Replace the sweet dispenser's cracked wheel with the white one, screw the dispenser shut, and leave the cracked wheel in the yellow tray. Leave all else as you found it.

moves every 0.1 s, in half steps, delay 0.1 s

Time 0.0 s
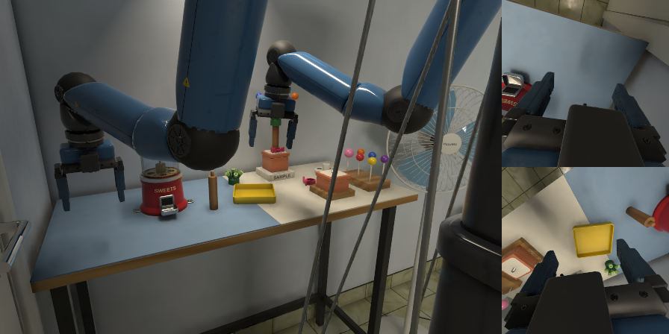C517 R512547461489599509401490488094e576517407 L415566407495600508412499452094e483520357

hold
L501500503 B500500501
L504500506500502500500 B500500503
L507498509 B501500506
L509498515500504500500 B501500509
L509500519500504500500 B502500511
L511500524500506500500 B502500513
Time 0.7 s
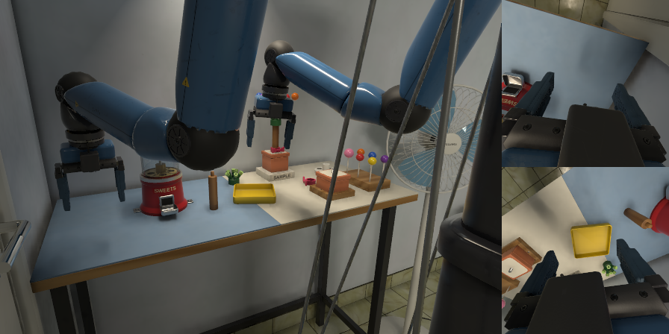C517 R510547460489599508401490486094e574517408 L416566407495600507412499452094e483520356

L514500528500506500500 B502500516
L517500531500506500500 B502500518
L519498532500508500500 B503500519
L521498533500508500500 B503500520
L522500535500508500500 B503500522
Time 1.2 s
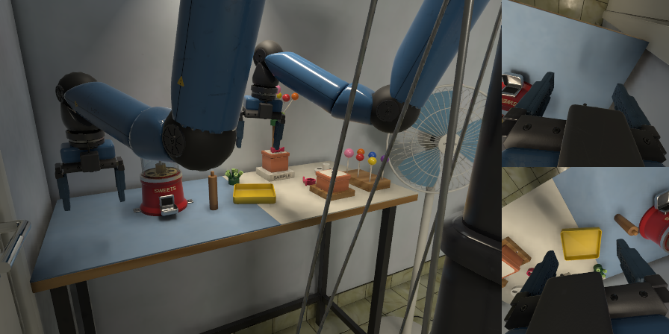C517 R503547458489599508402490480094e570517410 L415566407495600507412499452094e482520355

L521500537501510498500 B503500522
L521500537501510498500 B503500522
L521500537502508501500 B503500522
L520500535502508501500 B503500522
L518498534500508500500 B502500520
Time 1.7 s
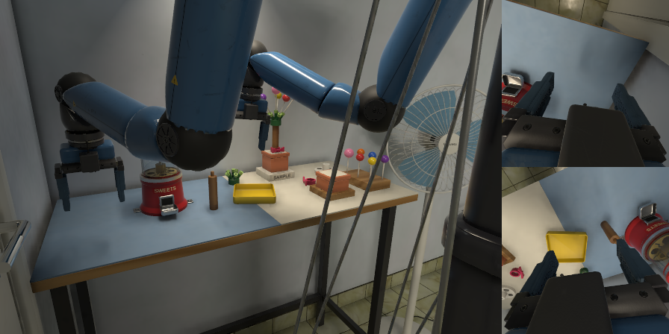C517 R492548455488599507405490472094e564517412 L415566407495600508412499452094e481519353

L519498532500508500500 B502500519
L516498529500506500500 B502500517
L515500526500506500500 B502500516
L512500523500506500500 B502500513
L510500517 B502500511
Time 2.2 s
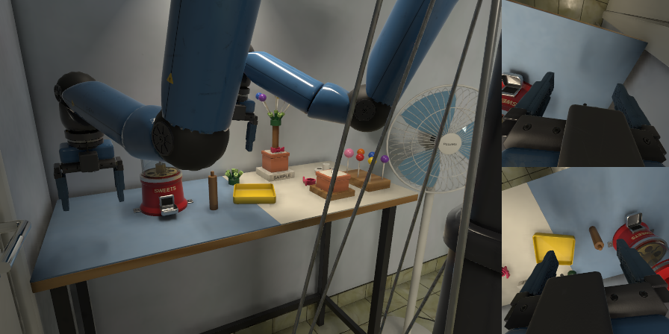C517 R485547451488599506407490465094e559517414 L415566406495600507412499452094e480519352

L508500512500502500500 B501500508
L505500509 B501500505
L503498503 B500500502
hold
hold
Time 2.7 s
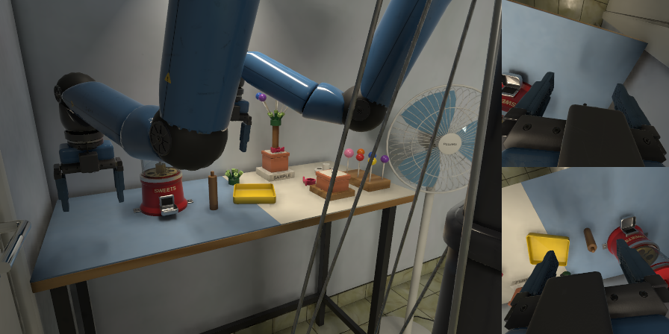C517 R481547449487599506408490462094e557517414 L415566406495600507413499451094e479518352

hold
hold
L502484505498514504500
L503468512495534507460
L505466519492556509460
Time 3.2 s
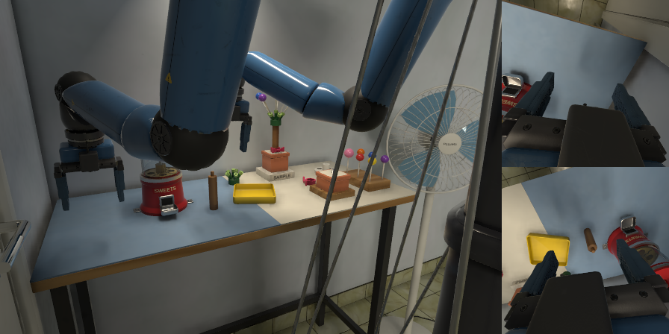C517 R482547449487599506408490462094e557517414 L415565407494600507411497455094e480518352

L506470527491576516460
L506474531488584517500
L508478532488586517500
L507480534488588517500
L507482534488588517500
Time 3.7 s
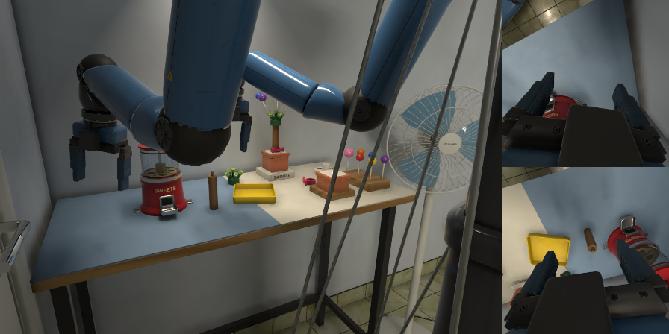C517 R482547449487599506408490462094e557517414 L417557414484599505405483525094e480518355

L507482534490588518471
L508482532490588518500
L509482534488588517500
L509482534489588515500
L509482534489588515500
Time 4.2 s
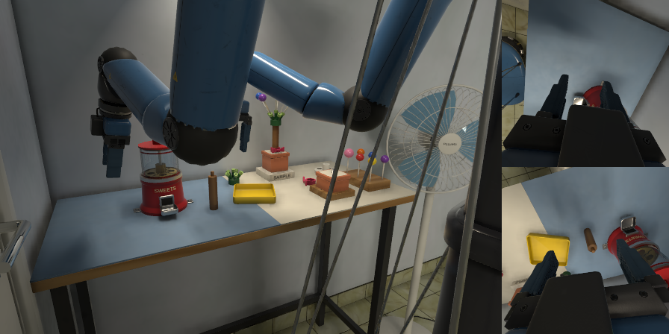C517 R482547449487599506408490462094e557517414 L419552424475596513460477589052e482518356

L511482535491588516500
L511482535491588516500
L511482535488588517500
L511482535489590515500
L514480534489590515500
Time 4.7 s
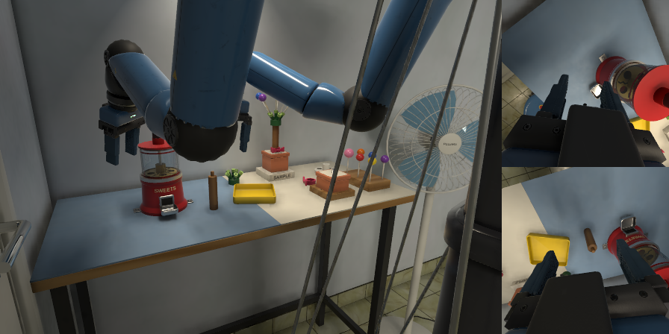C517 R482547449487599506408490462094e557517414 L422547434476594525544487589052e482517359

L514482534491588516500
L514482534492588514500
L513484532490588513500
L513482532489590515500
L514482532489590515500
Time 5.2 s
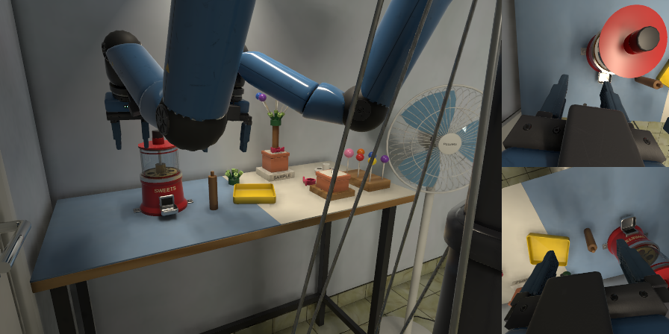C517 R482547449487599506408490462094e557517414 L426542443488594532597504524052e478514365

L515482530490588513500
L515482530490588513500
L513482530489590515500
L512482529490590513500
L512484527488588512500
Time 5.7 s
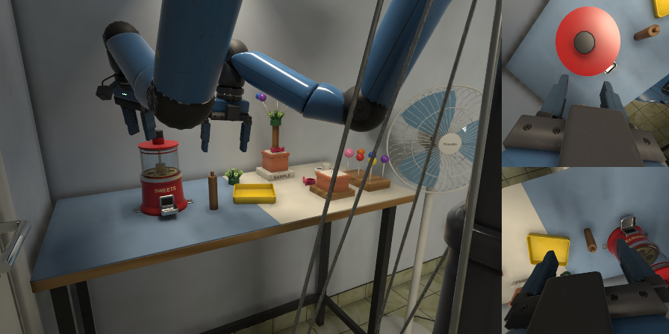C517 R482547449487599506408490462094e557517414 L430537452501597526580515441052e472508375

L512484527488588512500
L512482529488588512500
L510482528490588513500
L511484526490588513500
L511490526488586512500
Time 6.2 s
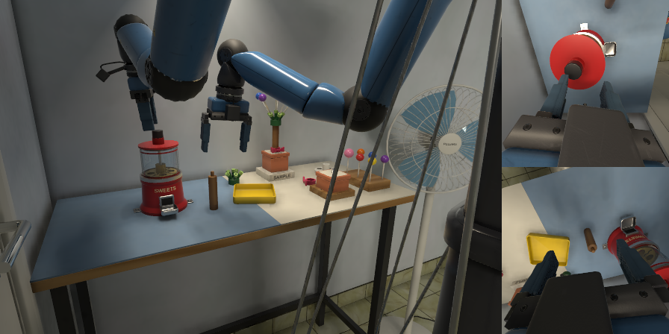C517 R482547449487599506408490462094e557517414 L433533460506599511506511401052e469498388

L507496525489582511500
L505508519492562508500
L503516512496538505500
L502512505498518504500
hold
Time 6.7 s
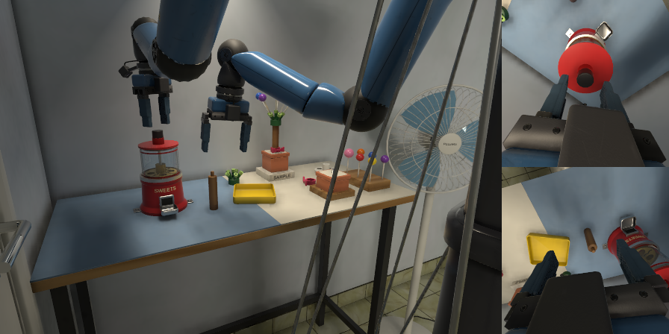C517 R482548449487599506408490462094e557517414 L435534466501600500444500417052e469491396

hold
hold
L500512500500500500494
L500526500
L499530497
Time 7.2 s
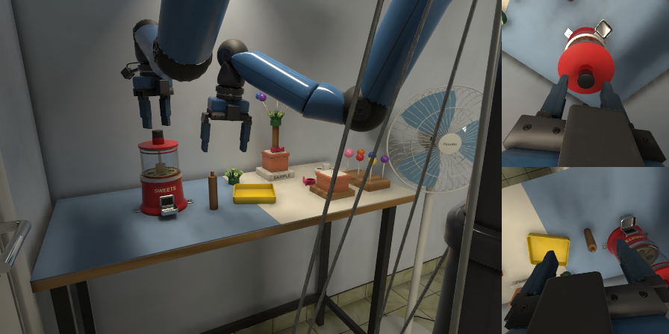C517 R482547449487599506408490462094e557517414 L435535466500600500442500419052e470491396

L499526497
L501514498
hold
hold
L500498500500500500473
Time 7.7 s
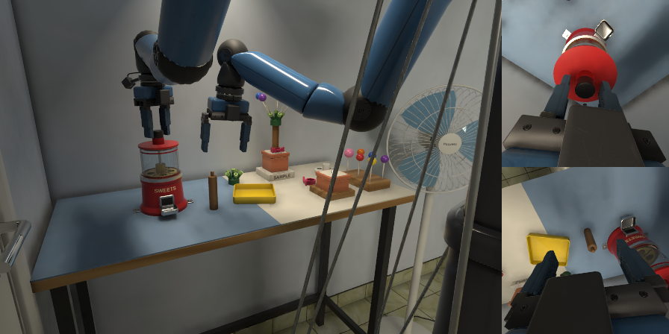C517 R482547449487599506408490462094e557517414 L434541466500600500442500418046e470492395

L500500500
hold
hold
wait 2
L500500500500456500500
L500500500500410500500
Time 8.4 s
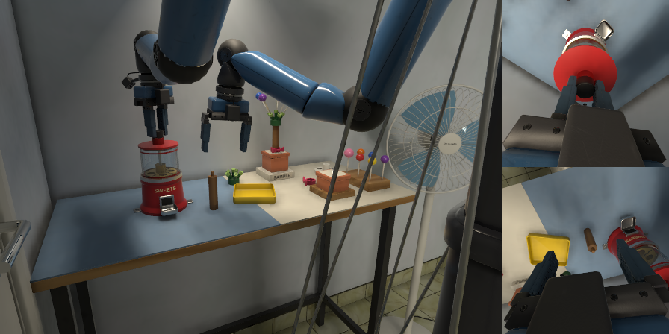C517 R482547449487599506408490462094e557517414 L434541466500600500442500418028e470492395

L500500500500396500500
L500500500500396500500
L500500500500396500500
L500500500500396500500
L500500500500394500500
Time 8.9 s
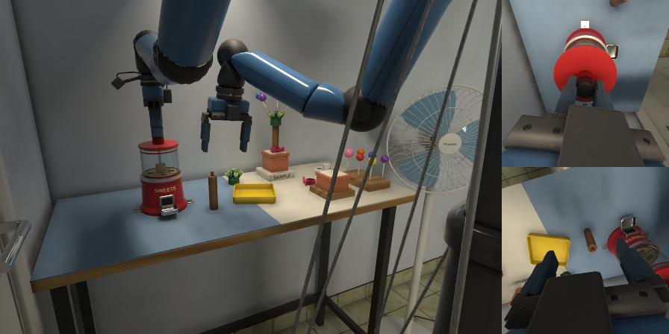C517 R482547449487599506408490462094e557517414 L434541466500600500531500405028e470492395

L500500500500394500500
L500500500500396500500
L500500500500396500500
L500500500500396500500
L500500500500396500500
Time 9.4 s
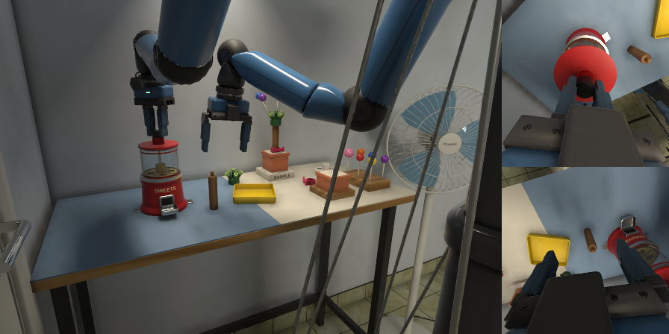C517 R482547449487599506408490462094e557517414 L435540466500600500597500477028e470492395

L500500500500396500500
L500500500500396500500
L500500500500396500500
L500500500498394499500
L500500500498394499500
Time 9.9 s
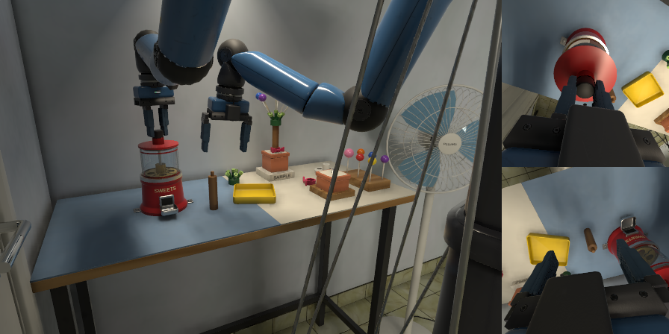C517 R482547449487599506408490462094e557517414 L435540466500600500572500569028e470492395

L500500500500396500500
L500500500500396500500
L500500500500396500500
L500500500500396500500
L500500500500396500500
